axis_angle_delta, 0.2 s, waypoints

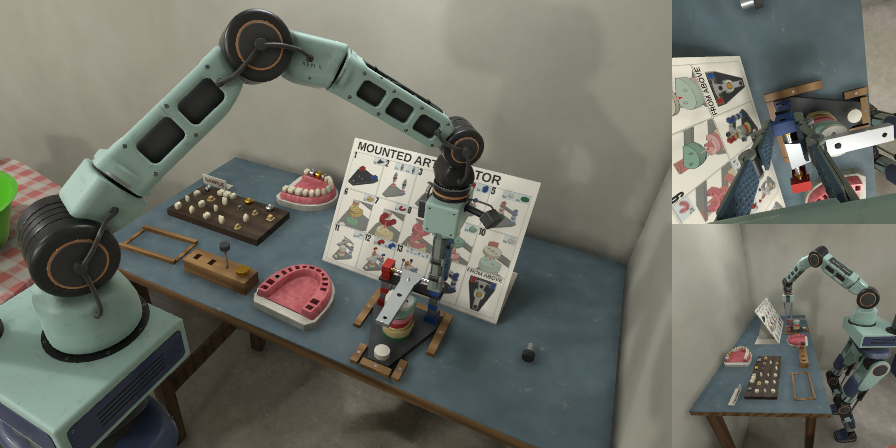R 478 -389 967, 0 -2 -100, -100 -1 0, 30. Base. Camera -273 -560 1586, 73 39 -56, 47 -88 1

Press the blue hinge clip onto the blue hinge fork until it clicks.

position: 0.0 0.0 -1.4; rotation: -0.52 0.85 0.12 0.5; gripper: 2.1
base: 0.0 0.0 0.0
